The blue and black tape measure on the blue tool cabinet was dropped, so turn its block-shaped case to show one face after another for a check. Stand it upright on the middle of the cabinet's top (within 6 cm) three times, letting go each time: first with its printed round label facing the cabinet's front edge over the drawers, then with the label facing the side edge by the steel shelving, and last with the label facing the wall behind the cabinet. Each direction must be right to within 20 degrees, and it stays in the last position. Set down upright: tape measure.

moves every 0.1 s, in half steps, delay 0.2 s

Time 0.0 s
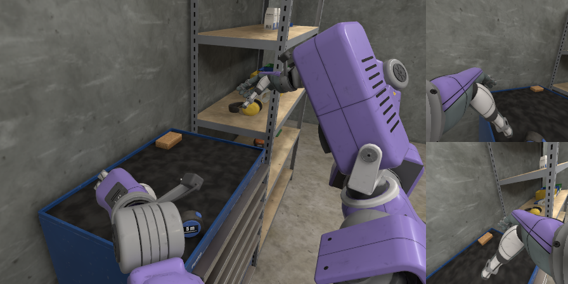C526 R524563460424565505496488599096t515488623i521606624m504606625r487607622e630547461 L466582360510568573582535456096t515512623i521394624m504394625r487393622e508607263

hold
R500500502
R505500507498502502500
R512502518494506503500
R520506531489510506500e518524511
R528510540485512509500e525536514
R533516547481514510500e528550521
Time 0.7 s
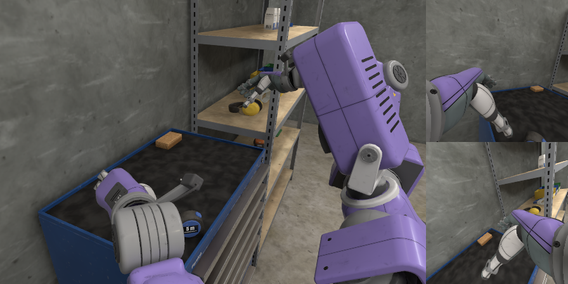C526 R525563461423564505498490599096t515488623i521606624m504606625r487607622e631548462 L466582360510568573582535456096t515512623i521394624m504394625r487393622e508607263

R534522553478514510500e527562525
R532532553472514513500e526572528
R527544546470512512500e518580529
R517554537467510510500e504586532
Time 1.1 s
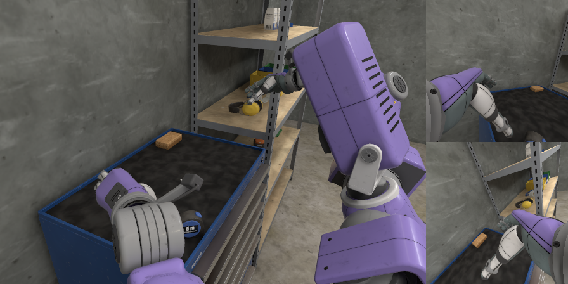C526 R531566471419559504508504600096t515488623i521606624m504606625r487607622e636559466 L467582360510568573582535456096t515512623i521394624m504394625r487393622e508607263

R503564526463508511500e490592534
R485566509463502509500e474592535
R469570487465494507500e450596538
R451564468468488504500e433590533 Le500500500
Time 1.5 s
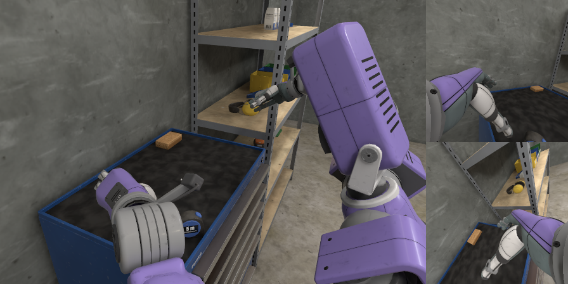C526 R535576479414552497513528595096t515488623i521606624m504606625r487607622e637578473 L467582360510568573582535456096t515512623i521394624m504394625r487393622e508607263

R437558445472482501500e416578530
R424546419477476498500e395560526
R418538397483470495500e379544518
R421522382493468493500e367524508
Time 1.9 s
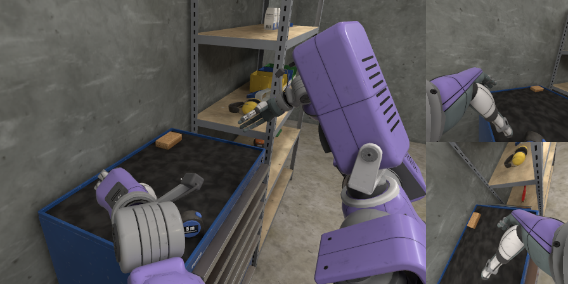C526 R525590472414545478504551586096t515488623i521606624m504606625r487607622e624597481 L467582360510568573582535456096t515512623i521394624m504394625r487393622e508607263

R427514369501466492500e364502499
R438506363508466490500e366480488
R450502363517466491500e372462477
R461502367525468491500e380450469
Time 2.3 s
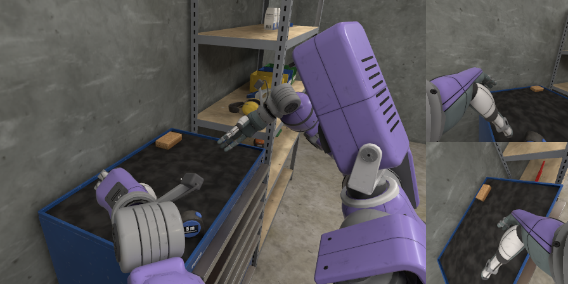C526 R509596447424547456488557581096t515488623i521606624m504606625r487607622e596603483 L466582360510568573582535456096t515512623i521394624m504394625r487393622e508607263

R473504379529472493500e395438461
R484504391531476494500e411432458
R493506406533480494500e422432452 Le500498500
R498508423534484496500e436436451
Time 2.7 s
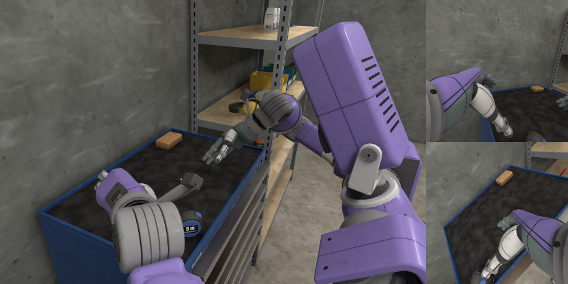C526 R501597419439560449473545585096t515488623i521606624m504606625r487607622e571592477 L466582360510568573582535456096t515512623i521394624m504394625r487393622e508607263

R500508437532486498500e450438452
R501508451530490498500e459448457
R502506465524492500500e473456464
R502506477518494501500e484464470
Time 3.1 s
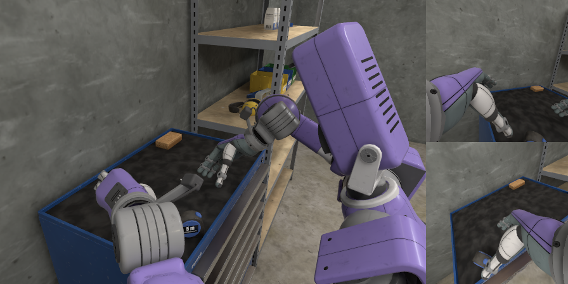C526 R500599402446573459463524590096t515488623i521606624m504606625r487607622e557578466 L466582360510568573582535456096t515512623i521394624m504394625r487393622e508607263

R501504486514496501500
R500502490
hold
R500500500
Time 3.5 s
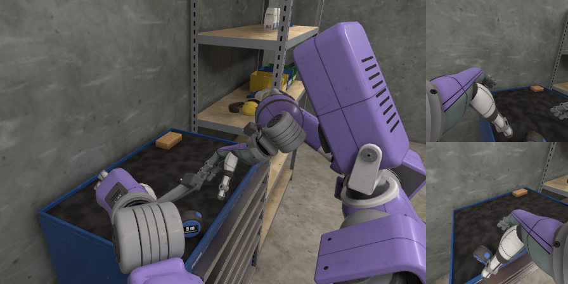C526 R500600396448579468459510591096t515488623i521606624m504606625r487607622e552570460 L467582360510568573582535456096t515512623i521394624m504394625r487393622e508607262

hold
hold
R493514495502504498500t500503501i500497501m500497500r500497500e496486489
R484530489502508498500t500508501i500492501m500491500r500491500e488482480
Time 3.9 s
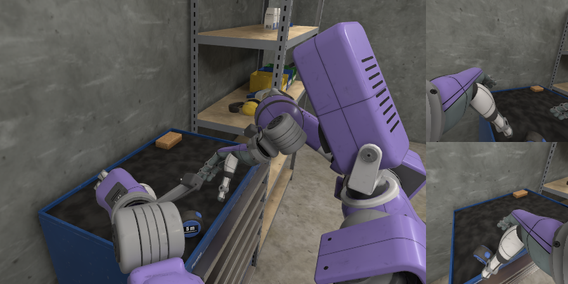C526 R500600396448579469459509591096t515488623i521606624m504606625r487607622e551570459 L467582360510568573582535456096t515512623i521394624m504394625r487393622e508607262

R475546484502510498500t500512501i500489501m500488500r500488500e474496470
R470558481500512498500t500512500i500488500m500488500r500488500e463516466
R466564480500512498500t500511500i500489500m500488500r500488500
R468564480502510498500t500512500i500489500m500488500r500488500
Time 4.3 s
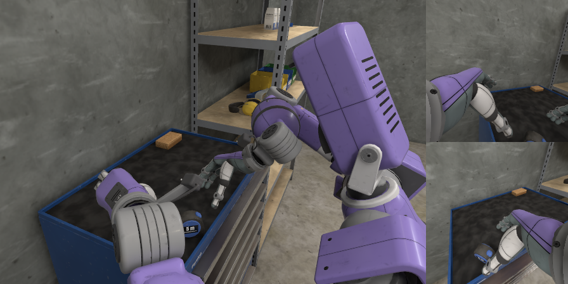C526 R497606394448580472463508593088t515495624i521598626m504598625r488599622e549568456 L467582360510568573582535456096t515512623i521394624m504394625r487393622e508607263

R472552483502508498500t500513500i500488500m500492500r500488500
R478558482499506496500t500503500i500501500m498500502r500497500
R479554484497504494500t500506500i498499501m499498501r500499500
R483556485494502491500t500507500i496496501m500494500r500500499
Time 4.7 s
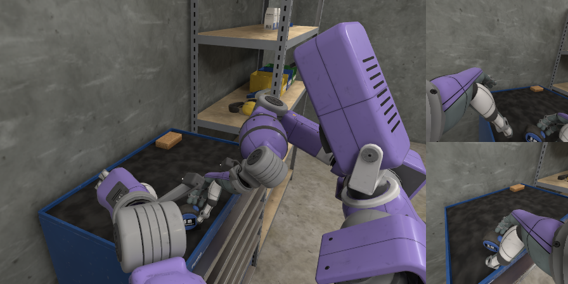C526 R491616391445581478471506596061t515510624i523584625m505588625r488584622e541573448 L467582360510568573582536456096t515512623i521394624m504394625r487393622e508607263

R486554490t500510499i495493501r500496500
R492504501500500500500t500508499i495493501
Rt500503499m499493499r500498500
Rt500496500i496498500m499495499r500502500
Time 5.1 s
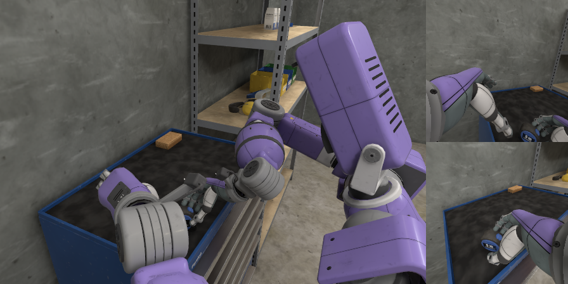C526 R488618390441579483476503597054t515518624i528584624m505589626r488581621e538574444 L467581360510568573582536456096t515512623i521394624m504394625r487393622e508607262

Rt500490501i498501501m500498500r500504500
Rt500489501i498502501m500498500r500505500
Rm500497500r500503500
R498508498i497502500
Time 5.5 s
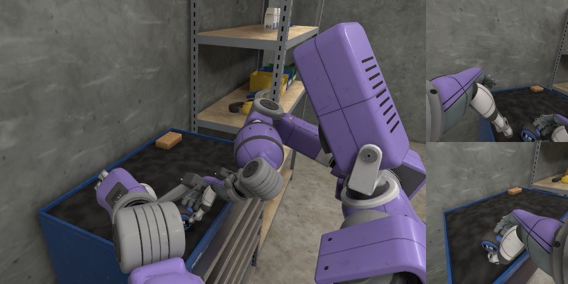C526 R488617390440579484476501597052t515517624i524582625m504586625r488581621e538574444 L467582360510568573582535456096t515512623i521394624m504394625r487393622e508607263

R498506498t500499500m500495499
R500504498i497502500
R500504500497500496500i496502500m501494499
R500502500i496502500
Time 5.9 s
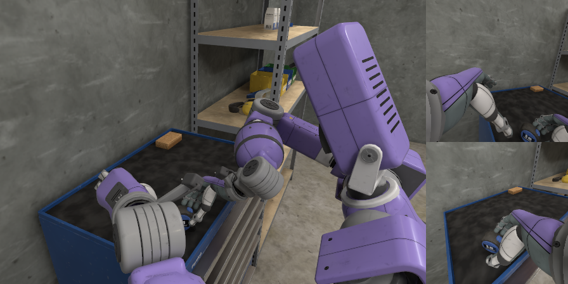C526 R488617390441579484476502597060t515510624i523583625m504587626r487584621e538574444 L467582360510568573582535456096t515512623i521394624m504394625r487393622e508607263

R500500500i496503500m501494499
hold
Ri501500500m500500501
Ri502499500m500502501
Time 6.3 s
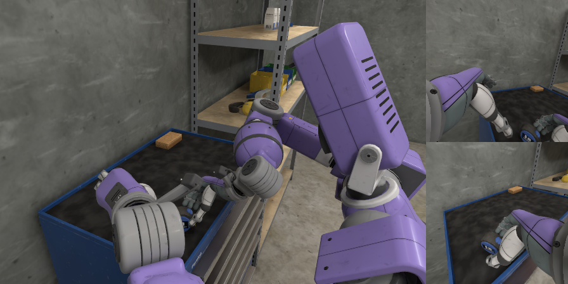C526 R488617390441579483476503597058t515510624i519585625m504582625r487584621e538574445 L467582360510568573582535456096t515512623i521394624m504394625r487393622e508607263

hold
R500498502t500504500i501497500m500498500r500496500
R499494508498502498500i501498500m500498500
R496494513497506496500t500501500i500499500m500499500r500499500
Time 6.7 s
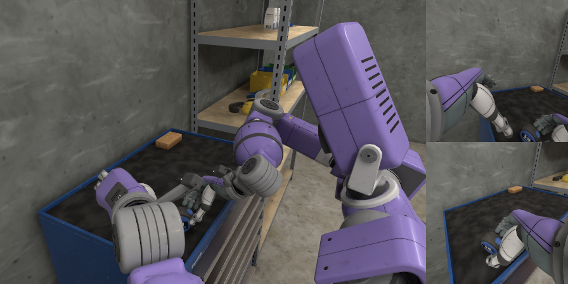C526 R488616390442579483476503597059t515510624i521584625m504583626r487584621e538574445 L467582360510568573582535456096t515512623i521394624m504394625r487393622e508607263

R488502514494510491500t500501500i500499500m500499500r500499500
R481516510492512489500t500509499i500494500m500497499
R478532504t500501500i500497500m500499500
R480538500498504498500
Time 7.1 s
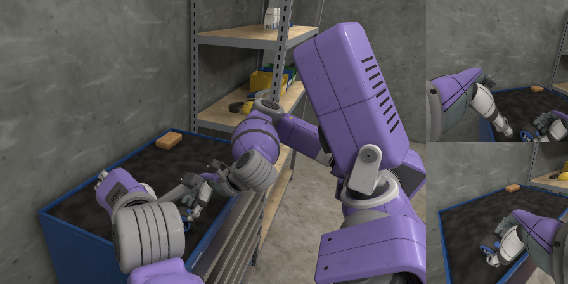C526 R486616393445581483481508598054t515513624i521582625m504581626r487581621e539574446 L467582360510568573582535456096t515512623i521394624m504394625r487393622e508607263

R486532499e493514493
R491522498e495506493
hold
hold
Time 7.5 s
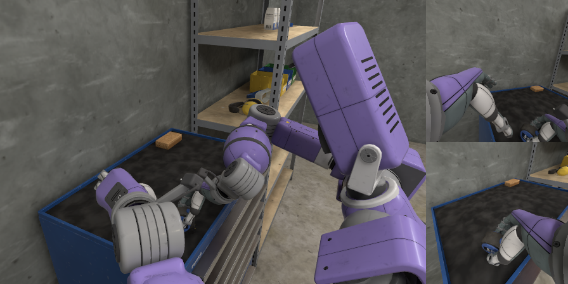C526 R483623393445582483484510598050t515514624i521579625m504580625r488581621e537578445 L466582360510568573582535456096t515512623i521394624m504394625r487393622e508607263

R500502500
hold
Rt500503500i500496500m500496500r500496500
Rt500509500i500491500m500490500r500491500
Rt500512500i500488500m500488500r500488500
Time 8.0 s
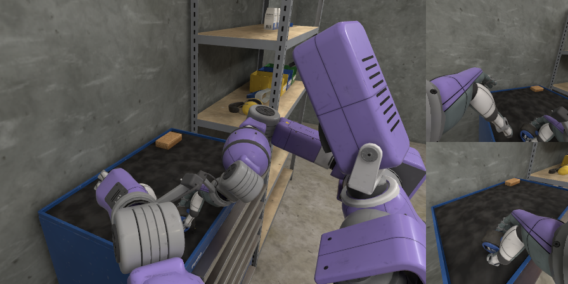C526 R482624392445582483484510598050t515514624i521579625m504579625r488580621e537579444 L466582360510568573582535456096t515512623i521394624m504394625r487393622e508606262

Rt500511500i500488500m500488500r500488500
Rt500511500i500497500m500489500r500488500
Rt500500499i500499500m500499500r500495500
Rt501510497i500495498m500499498r500499500
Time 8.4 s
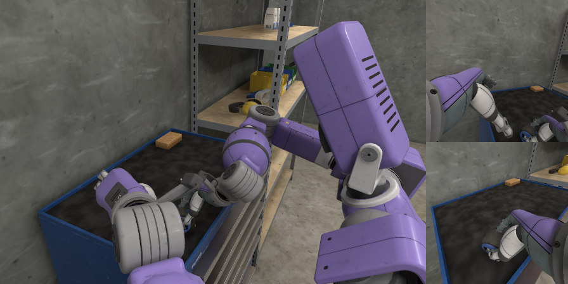C526 R482624393445582483484510598029t515523625i521568626m504567626r487566622e537579444 L466582360510568573582535456096t515512623i521394624m504394625r487393622e508606262

Rt501519494i500490497m500497497r500497499
R500496502t501524493i500488496m500494497
R499484506500498500500
R496474513500494500500i499487497m500493498
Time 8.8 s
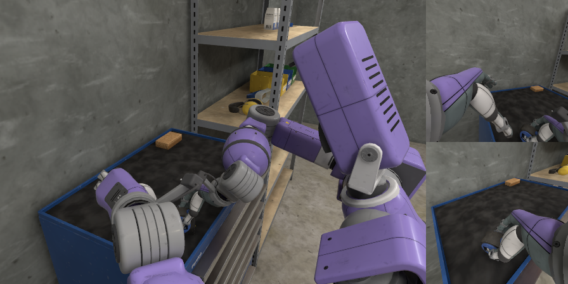C526 R482624392445582483484510598028t516525624i521568625m504567625r487565622e537579444 L466582360510568573582535456096t515512623i521394624m504394625r487393622e508606262

R495468525500484500500
R492466542500476500500r501496499
R487470561498468500500
R484474578498464502500e579502585
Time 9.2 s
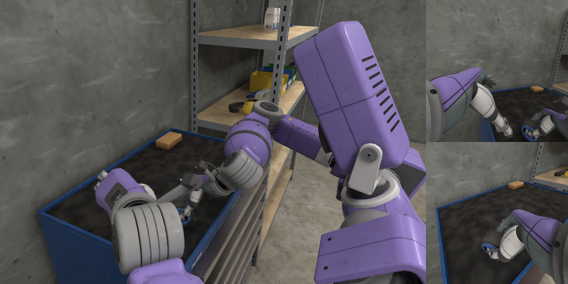C526 R481619396447582479476510597027t515525624i521568625m504567625r487565622e540577448 L466582360510568573582535456096t515512623i521394624m504394625r487393622e508606262

R483480593500462502500e589510585
R482484599500460500500e592520577
R477490608500460500500e590528567
R477498608498462500500e581530552
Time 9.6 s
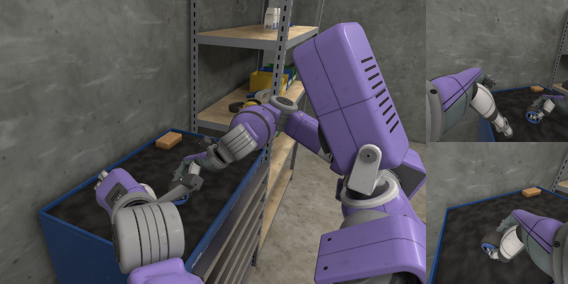C526 R478614413454582466452510587027t515525624i520567625m504567625r488565622e555577465 L466582360510568573582535456096t515512623i521394624m504394625r487393622e508607263

R476502610498460502500e568528538
R477506606500460502500
R480512599500462502500
R480518589500462500500
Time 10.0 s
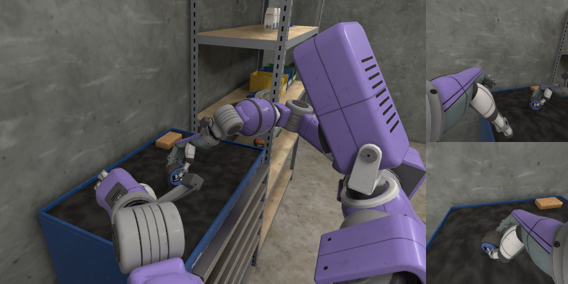C526 R474614435466582453429510570027t515525624i520567625m504567625r488565622e572583476 L466582360510568573582535456096t515512623i521394624m504394625r487393622e508607262

R483522572500464500500
R488522553500470502500
R491526538502476502500
R493526528502482502500
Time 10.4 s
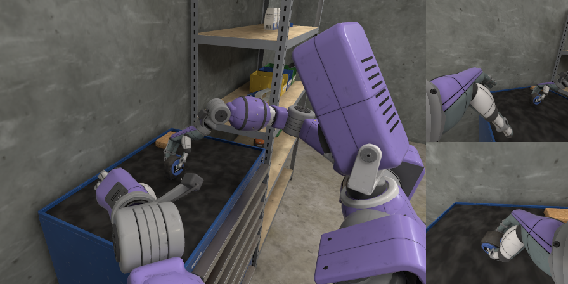C526 R470618452480581445413511549027t515525624i520567625m504567625r488565622e576589479 L466582360510568573582535456096t515512623i521394624m504394625r487393622e508607263

R497526517
R499518508
R500508502500500500500
Rt500522494r500496498
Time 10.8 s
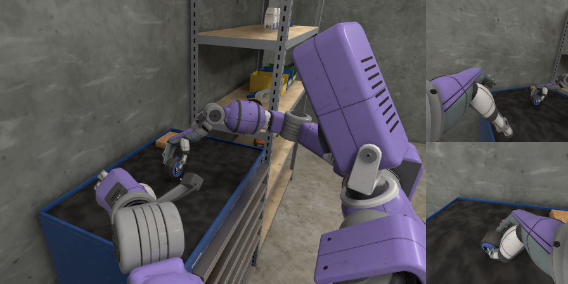C526 R469624457485581444409510539027t515525624i520567625m504567625r488565622e574593478 L466582360510568573582535456096t515512623i521394624m504394625r487393622e508607263

R500504500
hold
Rt499515497i500492498m500496499r500498499
Rt500504500i500498500m500499500r500499500
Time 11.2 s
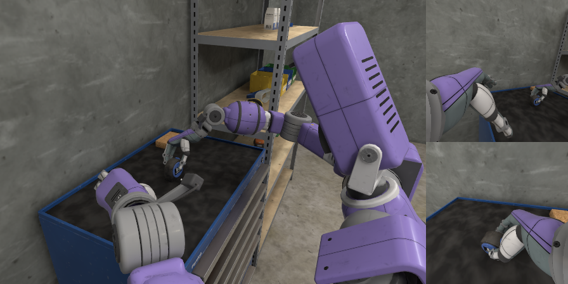C526 R469624457485581444409510539027t515525624i520567625m504566625r487564621e574594478 L467582360510568573582535456096t515512623i521394624m504394625r487393622e508607263

R500502500500498500500t500499500i500501500m500501500r500501500
R498500500i500502500m500502500r500502500
R498496502500502500500t500500499i500503500m500503500r500503500
R501488504500508500500t500499499i500503500m500503500r500503500
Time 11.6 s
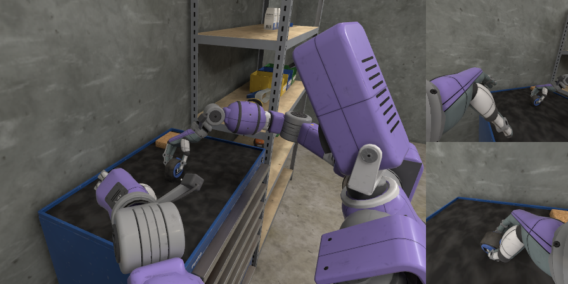C526 R470624457485581444408510538031t515522625i521568626m504567625r487565621e574594478 L467582360510568573582535456096t515512623i521394624m504394625r487393622e508607263

R505484505500514500500t500494500i500507500m500508500r500509500
R505484503500522500500t500488500i500512500m500512500r501512500e515482505
R504488501500528502500t500485500i500516500m500516500r501513501e520476507
R504490501500532502500t500483500i500517500m500517500r500516501e517478505
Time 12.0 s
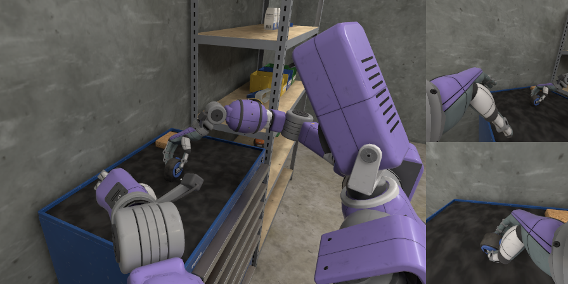C526 R470622458481581445411510545039t515519624i521573626m504573625r487572621e575593479 L467582360510568573582535456096t515512623i521394624m504394625r487393622e508607263

R506492501498534502500t500484500i500517500m500517500r500517500
R506492501498538502500r500515499 L500500500
R506496499500538500500t500495500
R504496497500538500500
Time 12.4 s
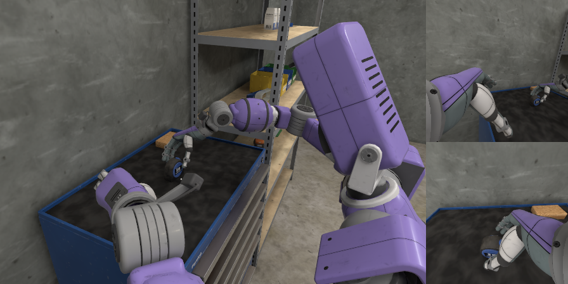C526 R470620459467581451425509565080t515499624i521594626m504594626r488591622e579589480 L466582360510568573582535456096t515512623i521394624m504394625r487393622e508607263

R503498495498538502500
R503498495498538502500
R503500495500536502500
R503502493500538502500
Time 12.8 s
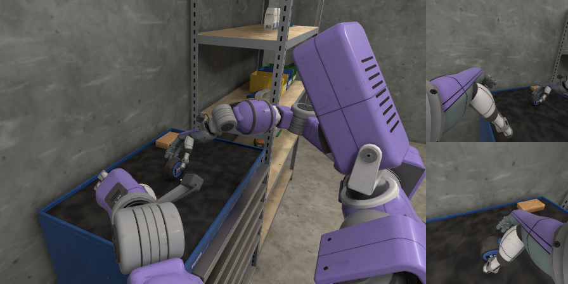C526 R471619459454580462445508583086t515496624i521598626m504597625r488597621e579587480 L466582360510568573582535456096t515512623i521394624m504394625r487393622e508607262

R503504493498538502500e474488491
R501506494498538500500
R501504494500536500500
R501506494500538502500
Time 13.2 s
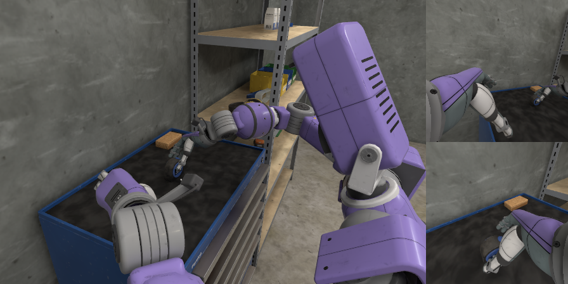C526 R471620458444579476470508595086t515496624i521598626m504597625r488597621e575586478 L466582360510568573582535456096t515512623i521394624m504394625r487393622e508607262

R501506494500538502500
R501508494500538502500
R499508494500536502500
R497510493498536502500e456494474
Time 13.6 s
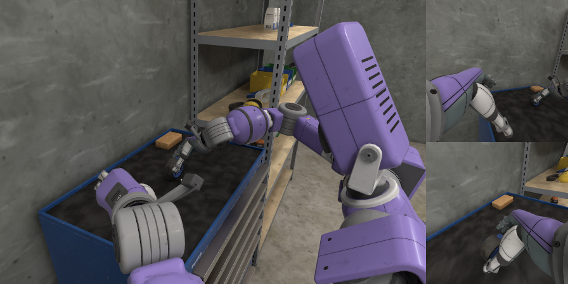C526 R471621457438578492497508600086t515496624i521598626m504597625r488597621e567585474 L467582360510568573582535456096t515512623i521394624m504394625r487393622e508607262

R497510493498536500500e456498470
R497508494500532500500e460504473
R497508496500530500500e465506474
R498508498500526502500e471502477
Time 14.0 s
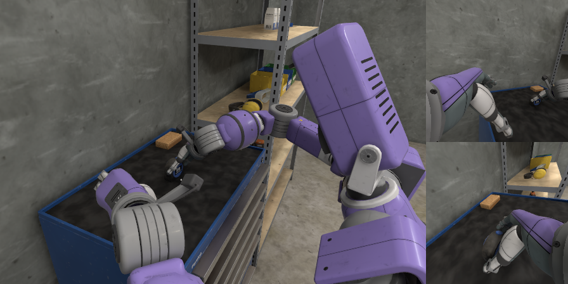C526 R471623457438578510526509596086t515496624i521598626m504597625r488597621e556586467 L466582360510568573582536456096t515512623i521394624m504394625r487393622e507607263

R498504498500520502500
R496508499500516500500
R496510499500510500500
hold
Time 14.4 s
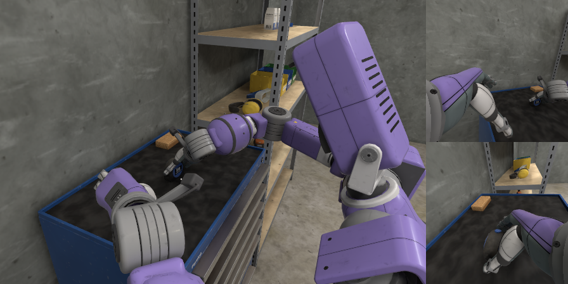C526 R470624457439577519540509591086t515496624i521598626m504597625r488597621e552586464 L467582360510568573582535456096t515512623i521394624m504394625r487393622e508606262

hold
hold
Rt500504500i500497500m500496500r500495500
Rt500509500i500492500m500491500r500490500
Rt500512500i500490500m500488500r500487500
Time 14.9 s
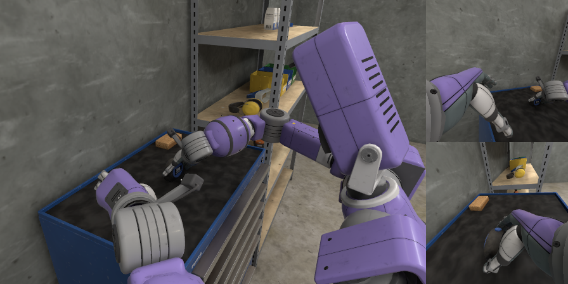C526 R470625457440577521543509590086t515496624i521598626m504597625r488597621e550587463 L467582360510568573582535456096t515512623i521394624m504394625r487393622e508607262

Rt500511500i500490500m500488500r500487500
Rt500511500i500490500m500501500r500495500
Rt500501500i501500500m500500499r499500500
Rt500511500i500499500m500498499r500499500
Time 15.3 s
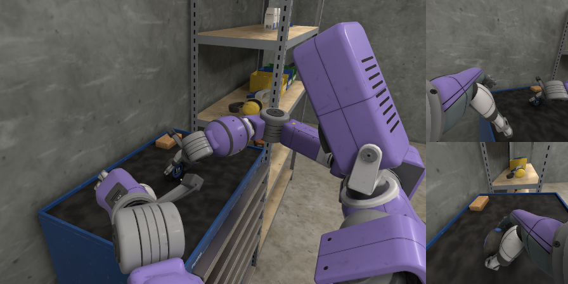C526 R470625457440577521543509590067t515505624i521588626m504587626r488586621e550587463 L467582360510568573582535456096t515512623i521394624m504394625r487393622e508607262

Rt500520499i500494500m500493499r500497500
R500498500t501525498i499489500m500492500
R500488500500498500500
R500480502500492500500t501524497i500488499m501491499
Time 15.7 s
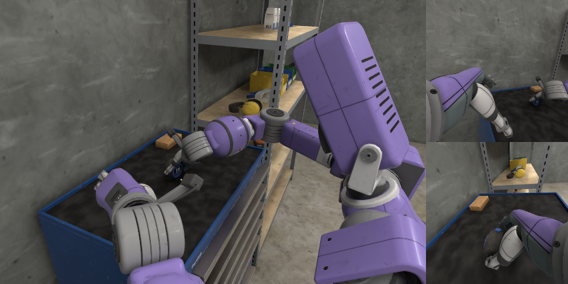C526 R470625457440577521543509590066t515507624i521587626m504588625r487586621e550587463 L467582360510568573582535456096t515512623i521394624m504394625r487393622e508607262

R500478502500484500500r501496500
R503480504498476500500
R501482504498470500500t500524498
R501484504500464500500
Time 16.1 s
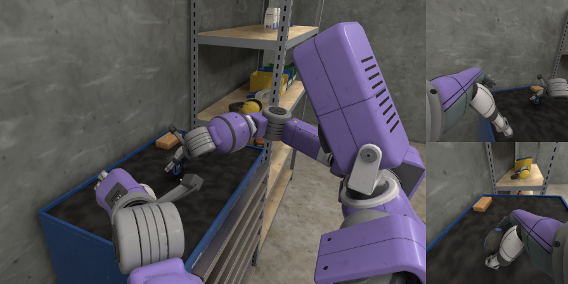C526 R470622457439577516535509593065t516507624i521586626m504587625r487587622e552585464 L466582360510568573582535456096t515512623i521394624m504394625r487393622e508607262

R501486504500462500500e542494531
R501488504500462502500e546494530
R501490504498462502500
R501490504498462500500
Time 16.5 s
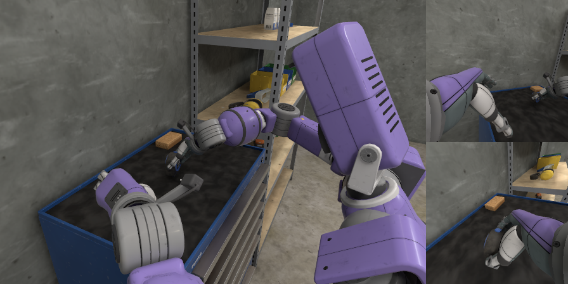C526 R470619457436577499510509599065t515507625i521586625m504587625r488587622e560585470 L466582360510568573582535456096t515512623i521394624m504394625r487393622e508607262

R501492504500462500500
R501494504500462500500
R499496504500460500500
R499498504498460500500
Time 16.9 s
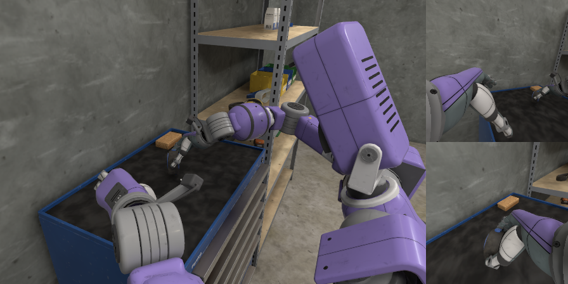C526 R470617457439577481482509598065t515507625i521586625m504587625r488587622e569585475 L466582360510568573582535456096t515512623i521394624m504394625r487393622e508606262

R499500504498462500500e533502514
R499500506500464502500
R499500504500462502500
R498504502500462500500
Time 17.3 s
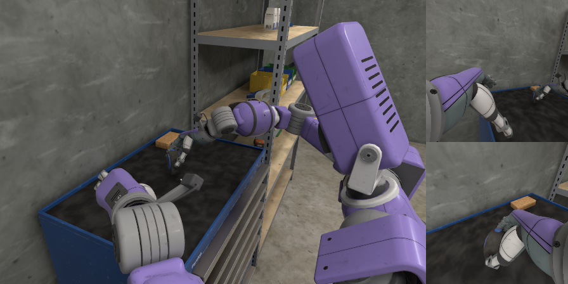C526 R469617457447577464455510588065t515507625i521586625m504587625r488587622e576587479 L466582360510568573582535456096t515512623i521394624m504394625r487393622e508607262

R499506504498460500500
R498508502498460500500
R498510502500464500500
R496510503500464500500
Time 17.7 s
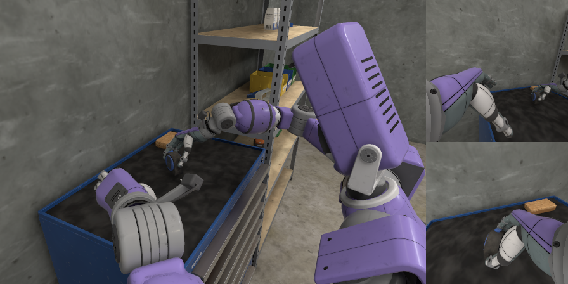C526 R470618457459576450432510572065t515507625i521586625m504587625r488587622e580589480 L466582360510568573582535456096t515512623i521394624m504394625r487393622e508607263

R496510503500466500500
R498508500500470502500
R500512500500478502500e491506498
R500514500500484500500
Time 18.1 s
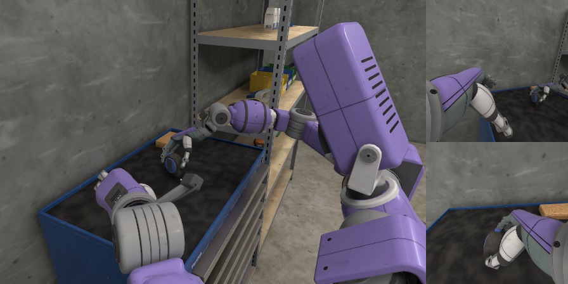C526 R469621457473576441416511552065t515507625i521586625m504587625r488587622e578592480 L466582360510568573582535456096t515512623i521394624m504394625r487393622e508607262

R500516500502490500500t502524498m500491499
R500516500500494500500
R500508500500498500500
hold
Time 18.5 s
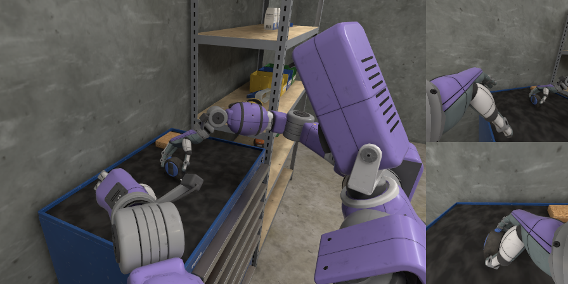C526 R470624457479576439410510543065t515507625i521586625m504587625r488586622e577594479 L466582360510568573582535456096t515512623i521394624m504394625r487393622e508607262

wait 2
Rt500516499i499492500m500494499r500497500
R500498500t500504500i500498500m500499500r500499500
Rt500499500i500501500m500501500r500501500
R500496500t500499500i500502500m500502500r500502500
R502490502500506500500t500499500i500502500m500502500r500503500
